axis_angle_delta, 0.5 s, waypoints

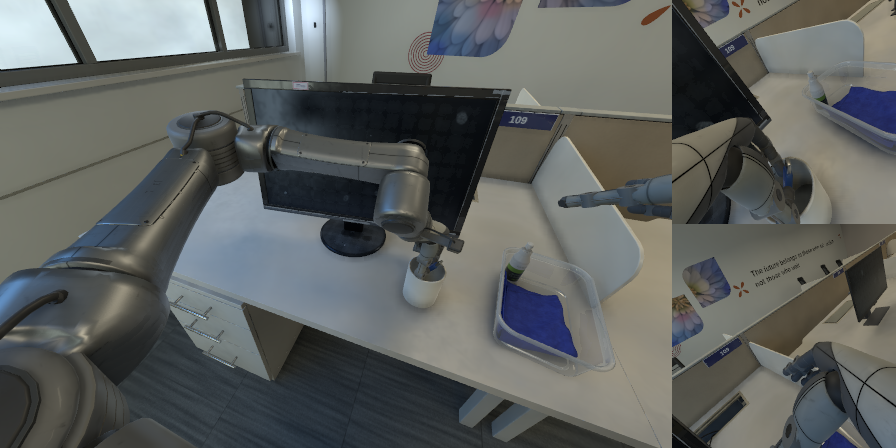R 568 -219 320, 72 48 -50, 54 -84 -3, 104, tips 9 -10 133, 25 112 135, 7 113 135, -11 113 131. L 557 -23 97, -4 -12 -99, -94 34 -1, 6, tips 17 -34 122, 18 -64 124, 7 -48 72, -11 -45 64. Camera 136 30 507, 74 29 -61, 36 -93 0

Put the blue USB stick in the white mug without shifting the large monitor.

right position: 0.0 0.0 0.0; rotation: -0.48 -0.85 0.21 0.1
left position: 0.0 0.0 -0.2; rotation: -0.24 -0.88 -0.40 0.1; gripper: 0.5; thumb: 0.0 0.1 0.0; index: 0.0 0.1 0.0; middle: 0.0 0.0 0.0; ring: 0.0 0.0 0.0
